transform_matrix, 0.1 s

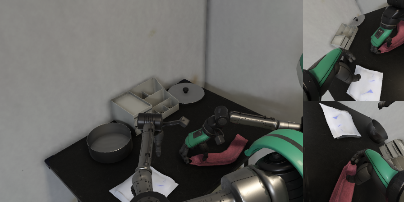R 501 108 754, -4 -3 -100, 56 83 -5, 52, tips 15 13 124, 24 80 125, 6 81 125, -10 41 66, -21 39 59. L 505 271 909, -1 0 -100, -87 49 1, 52, tips 15 -13 125, 24 -80 125, 7 -80 125, -10 -40 66, -21 -39 59. Base. Camera -214 663 1679, 72 -38 -57, -51 -86 -7
right matrix: -0.828 0.559 -0.042 0.501 0.560 0.827 -0.035 0.108 0.016 -0.053 -0.998 0.754; gripper: 0.052; thumb: 0.015 0.013 0.124; index: 0.024 0.080 0.125; middle: 0.006 0.081 0.125; ring: -0.010 0.041 0.066; little: -0.021 0.039 0.059
left matrix: -0.487 -0.873 -0.011 0.505 -0.873 0.487 -0.003 0.271 0.008 0.008 -1.000 0.909; gripper: 0.052; thumb: 0.015 -0.013 0.125; index: 0.024 -0.080 0.125; middle: 0.007 -0.080 0.125; ring: -0.010 -0.040 0.066; little: -0.021 -0.039 0.059
base: 0.000 0.000 0.000

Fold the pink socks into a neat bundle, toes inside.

right matrix: -0.828 0.559 -0.044 0.501 0.561 0.827 -0.036 0.107 0.016 -0.054 -0.998 0.750; index: 0.024 0.080 0.126; ring: -0.010 0.041 0.065; little: -0.022 0.039 0.059
left index: 0.024 -0.081 0.125; little: -0.021 -0.039 0.060
